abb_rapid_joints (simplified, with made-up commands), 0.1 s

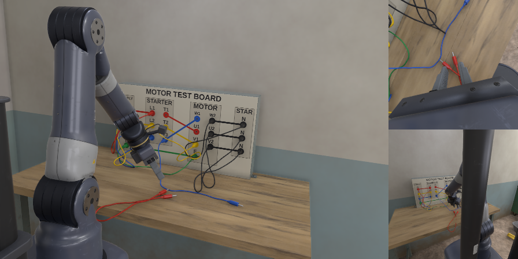R joints -6 15 115 -40 40 86, 431 -51 94, 31 -38 -87, -77 -64 0, 28. Torso joints 392. Base. Camera -459 -458 503, 92 30 -25, 32 -94 5
MoveAbsJ [-6.4,14.7,115.1,-40.0,40.1,85.7], v10, fine, tool0;
g_MoveTo 28.5;
Set_torso [391.9];
Set_base [0.0,0.0,0.0];

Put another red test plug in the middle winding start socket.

MoveAbsJ [-4.2,14.8,115.2,-37.2,35.7,75.7], v150, fine, tool0;
